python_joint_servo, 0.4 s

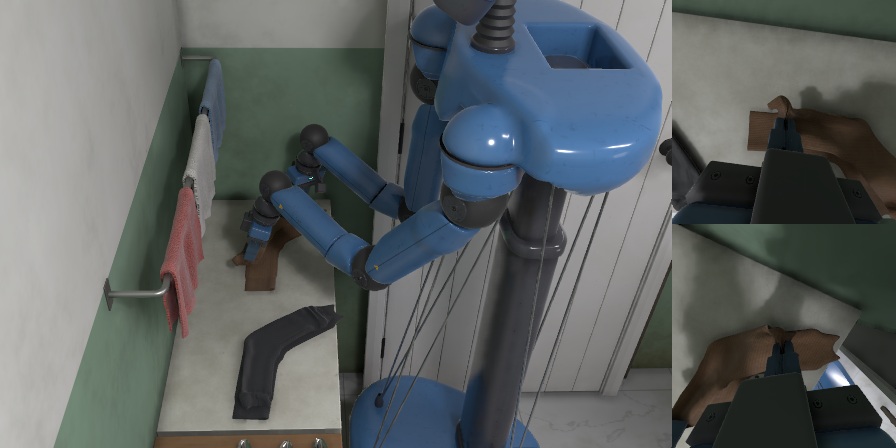R joints 31 -4 122 -1 -105 24, 384 -406 849, 19 -14 -97, -82 -57 -8, 4. L joints -48 29 76 -12 -91 41, 505 -179 851, 32 -3 -95, -9 -100 0, 3. Torso joints 649. Base. Camera 364 1187 2014, -4 -79 -62, -100 4 2
right.servo_j([0.549, -0.074, 2.137, -0.018, -1.830, 0.422])
right.gripper.move(0.004)
left.servo_j([-0.830, 0.509, 1.329, -0.214, -1.592, 0.713])
left.gripper.move(0.003)
torso.move(0.649)
base.move(0.000, 0.000, 0.000)

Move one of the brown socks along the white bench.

right.servo_j([0.551, -0.130, 2.118, -0.039, -1.809, 0.406])
right.gripper.move(0.001)
left.servo_j([-0.850, 0.460, 1.339, -0.209, -1.597, 0.786])
left.gripper.move(0.001)
